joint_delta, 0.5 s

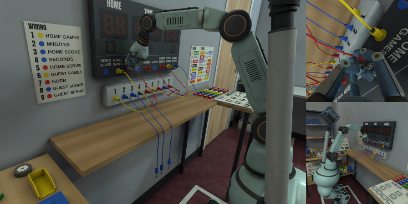R joints -14 11 71 -11 59 17, 593 107 1135, 49 -1 -87, 87 0 49, 20, tips 0 27 100, 11 -7 141, -11 -7 142. Torso joints 154. Base. Camera -92 719 1262, 62 -72 -32, -74 -67 5

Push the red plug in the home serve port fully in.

R501505497499495500512t500501500i507515503m484513504 B500500500
